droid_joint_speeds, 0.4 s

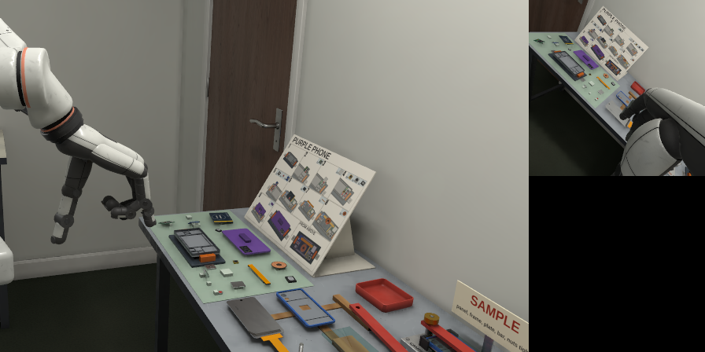R joints 81 2 110 18 79 -120, 262 -420 1023, 0 0 -100, 100 0 0, 100, tips 21 -16 175, 22 148 176, 8 64 119, -15 59 118, -31 60 126. Torso joints 460. Base. Camera -102 -1286 1395, 61 75 -28, 79 -61 8

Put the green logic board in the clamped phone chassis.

[-0.01, -0.01, 0.01, 0.00, -0.01, 0.01, 0.29, 0.000, 0.006, 0.001, -0.001, -0.015, 0.003, 0.002, 0.000, -0.014, 0.002, -0.001, -0.018, 0.001, 0.001, -0.035, 0.000, 0.000, 0.000, 0.000]
